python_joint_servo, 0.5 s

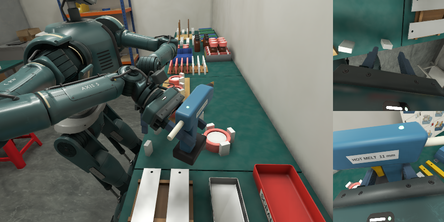R joints 115 84 -121 140 27 -79 -90, 450 -378 224, 79 -36 -50, -42 -91 0, 58. L joints 80 -12 -88 89 -98 78 -98, 294 -207 113, -8 -26 -96, -29 -92 27, 53. Torso joints 372. Base. Camera 438 -745 513, -12 84 -52, 99 9 -8
right.servo_j([2.007, 1.466, -2.106, 2.438, 0.465, -1.370, -1.574])
right.gripper.move(0.058)
left.servo_j([1.394, -0.209, -1.532, 1.551, -1.713, 1.369, -1.704])
left.gripper.move(0.053)
torso.move(0.372)
base.move(0.000, 0.000, 0.000)

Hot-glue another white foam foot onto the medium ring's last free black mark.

right.servo_j([2.009, 1.468, -2.104, 2.440, 0.467, -1.372, -1.574])
right.gripper.move(0.055)
left.servo_j([1.336, -0.223, -1.601, 1.514, -1.764, 1.309, -1.717])
